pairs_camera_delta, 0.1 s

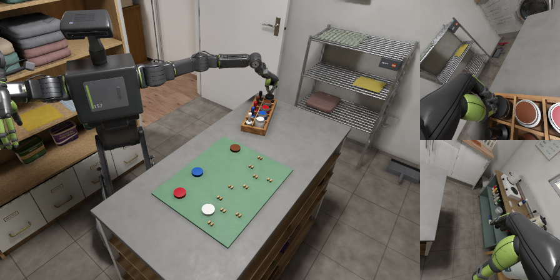R -594 -22 879, 0 78 62, 34 58 -74, 96, tips 15 -12 123, 21 106 124, 4 106 125, -13 107 122, -28 104 102. L 347 -277 1651, 1 79 62, -96 17 -20, 0, tips 15 -40 124, 24 -51 126, 6 -51 125, -10 -40 66, -21 -39 60. Base. Camera 908, 0 -78 -62

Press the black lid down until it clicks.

R: position x=+0 y=+0 z=+0 rotation rx=+0.1 ry=+0.0 rz=+0.0 | L: position x=+0 y=+2 z=+1 grip=+1 thumb thumb_x=+0 thumb_y=-1 thumb_z=+0 index index_x=+0 index_y=+1 index_z=-1 middle middle_x=+0 middle_y=+0 middle_z=+0 ring ring_x=+0 ring_y=+0 ring_z=-1 little little_x=+0 little_y=-1 little_z=+0 | base forward=+0 left=+0 turn_left=+0.0
